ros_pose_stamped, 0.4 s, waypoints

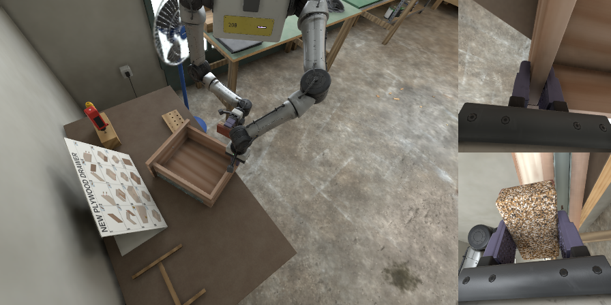R 362 -55 872, 89 -46 0, -1 -2 -100, 54. L 537 -6 872, -1 -1 -100, -46 -89 2, 15. Base. Camera 1019 -53 1700, -53 1 -85, -5 100 5
right_pose: {position: {x: 0.3621, y: -0.0547, z: 0.8718}, orientation: {x: -0.374, y: 0.600, z: -0.608, w: 0.360}}
right_gripper: {position: 0.0540}
left_pose: {position: {x: 0.5373, y: -0.0055, z: 0.8720}, orientation: {x: 0.971, y: -0.238, z: -0.002, w: 0.008}}
left_gripper: {position: 0.0149}
base: {forward: 0.0000, left: 0.0000, turn_left: 0.000}

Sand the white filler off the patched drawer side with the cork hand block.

right_pose: {position: {x: 0.3768, y: -0.0524, z: 0.8713}, orientation: {x: -0.374, y: 0.600, z: -0.608, w: 0.360}}
right_gripper: {position: 0.0444}
left_pose: {position: {x: 0.5375, y: -0.0054, z: 0.8718}, orientation: {x: 0.971, y: -0.238, z: -0.002, w: 0.007}}
left_gripper: {position: 0.0000}
base: {forward: 0.0001, left: -0.0001, turn_left: 0.000}
